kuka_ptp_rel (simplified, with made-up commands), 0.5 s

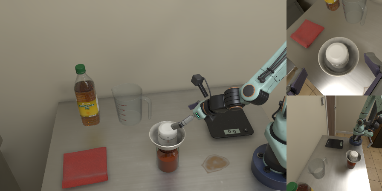R joints -59 3 -36 140 40 9 -134, 332 -39 1130, 57 -48 -67, -65 -76 0, 92. Camera 473 633 1765, -3 -78 -62, -99 9 -5

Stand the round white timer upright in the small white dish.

; hold
